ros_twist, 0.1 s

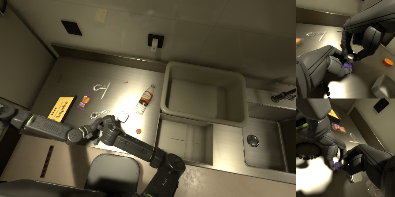R 386 -4 857, 0 0 -100, 84 55 0, 0, tips 9 32 103, 21 49 106, 6 38 102, -8 35 47, -18 35 43. L 385 2 819, 3 -75 -66, -99 -9 6, 14, tips 13 -25 105, 20 -51 106, 6 -52 105, -9 -36 47, -18 -35 43. Base. Camera 248 -212 1666, 38 2 -92, 16 -99 5

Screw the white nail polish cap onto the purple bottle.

right_twist: {linear: {x: 0.000, y: 0.000, z: 0.000}, angular: {x: 0.00, y: 0.00, z: 0.00}}
right_gripper: {position: 0.000}
right_thumb: {thumb_x: 0.000, thumb_y: 0.000, thumb_z: 0.000}
right_index: {index_x: -0.007, index_y: -0.014, index_z: -0.006}
right_middle: {middle_x: 0.000, middle_y: 0.000, middle_z: 0.000}
right_ring: {ring_x: 0.000, ring_y: 0.000, ring_z: 0.000}
right_little: {little_x: 0.000, little_y: 0.000, little_z: 0.000}
left_twist: {linear: {x: 0.000, y: 0.000, z: 0.000}, angular: {x: 0.00, y: 0.00, z: 0.00}}
left_gripper: {position: 0.000}
left_thumb: {thumb_x: 0.000, thumb_y: 0.000, thumb_z: 0.000}
left_index: {index_x: 0.000, index_y: 0.000, index_z: 0.000}
left_middle: {middle_x: 0.000, middle_y: 0.000, middle_z: 0.000}
left_ring: {ring_x: 0.000, ring_y: 0.000, ring_z: 0.000}
left_little: {little_x: 0.000, little_y: 0.000, little_z: 0.000}
cmd_vel: {linear: {x: 0.000, y: 0.000}, angular: {z: 0.00}}
